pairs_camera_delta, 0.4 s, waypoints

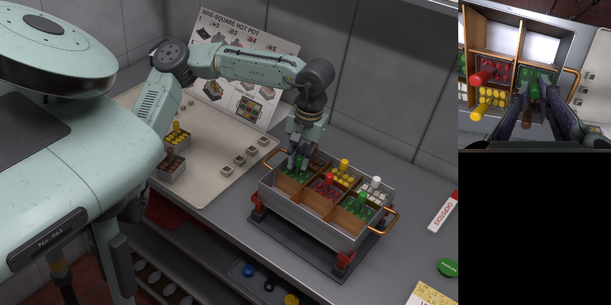R 176 22 1134, -4 75 66, -88 -34 33, 18. Base. Camera 945, 4 -75 -66

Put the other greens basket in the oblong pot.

position x=+0 y=+1 z=+1 grip=+20 | base forward=+0 left=+0 turn_left=+0.0
